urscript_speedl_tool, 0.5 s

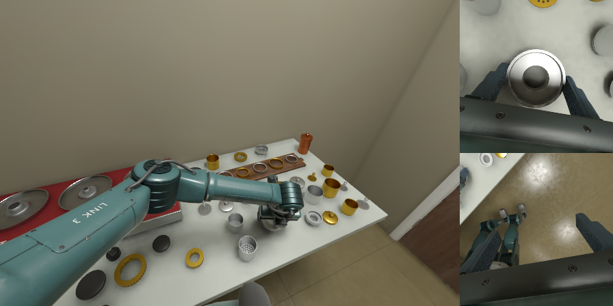R 433 187 197, 0 100 0, 99 0 -11, 110. L 145 546 356, 1 94 34, 100 0 -5, 79. Base. Camera 571, 0 60 80, 100 0 0

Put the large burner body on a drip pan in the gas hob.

speedl(in_tool([0.000, 0.000, 0.000, 0.00, 0.00, 0.00]), a=5) # right
rq_move(0) # right
speedl(in_tool([0.047, -0.094, -0.138, 0.03, 0.00, -0.08]), a=5) # left
rq_move(98) # left
set_base([0.000, 0.000, 0.000])
